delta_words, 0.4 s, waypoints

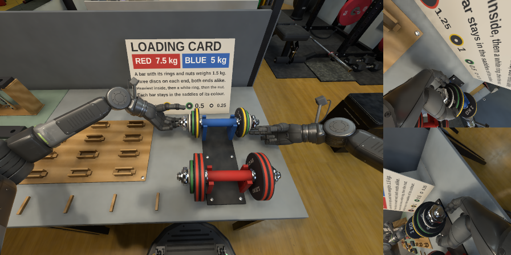R 237 448 338, -100 0 -2, -2 82 57, 65, tips 15 6 124, 23 84 125, 6 87 125, -10 40 66, -21 39 59. L -33 426 393, 100 0 3, 0 -100 -8, 65, tips 15 -6 124, 24 -87 125, 7 -85 125, -10 -41 66, -22 -39 59. Base. Head -2 47. Camera 1324, 0 79 62, 100 0 0

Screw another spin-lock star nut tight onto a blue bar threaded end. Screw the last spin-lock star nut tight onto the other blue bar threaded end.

R left 1 up 4 away 18 tipaway 0 close 10t500506500i500497500m500495500r500500500l500500500 L down 10 near 20 tipaway 0 close 11t500494500i500505500m500504500r500500499l501500500
